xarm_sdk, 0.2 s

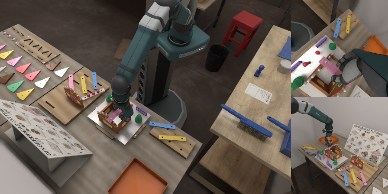R 280 -513 130, -56 -22 -80, 74 29 -60, 31, tips 15 24 125, 21 70 126, 4 70 125. Base. Camera 766 -730 941, -49 37 -79, 53 85 7
arm.set_servo_cartesian([280.2, -513.5, 129.9, -143.0, -0.1, 111.2])
arm.set_gripper_position(274)
arm.move_thumb(14.9, 23.8, 124.7)
arm.move_index(20.9, 69.7, 125.6)
arm.move_middle(4.2, 69.7, 125.1)
base.move(0.0, 0.0, 0.0)

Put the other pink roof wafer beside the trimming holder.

arm.set_servo_cartesian([280.4, -513.3, 130.0, -143.1, -0.1, 111.2])
arm.set_gripper_position(181)
arm.move_thumb(14.9, 29.8, 124.7)
arm.move_index(20.9, 63.7, 125.6)
arm.move_middle(4.2, 64.7, 125.1)
base.move(-0.1, 0.0, 0.0)
